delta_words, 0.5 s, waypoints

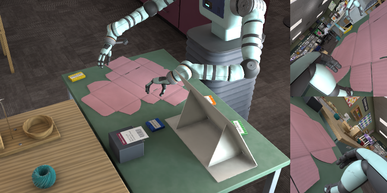R -221 1042 1709, -12 97 -23, -45 -26 -86, 50, tips 13 8 104, 18 71 105, 3 71 105. L 45 1042 1450, -26 97 3, 96 26 -12, 49, tips 13 -8 104, 18 -70 106, 3 -70 105. Base. Camera 1901, 0 59 81, 100 0 0

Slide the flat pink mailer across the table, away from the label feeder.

R right 1 down 33 open 1t500500500i500501500m500499500 L right 2 down 33 away 1 open 1t500500500i500499499m500500500 B500500500
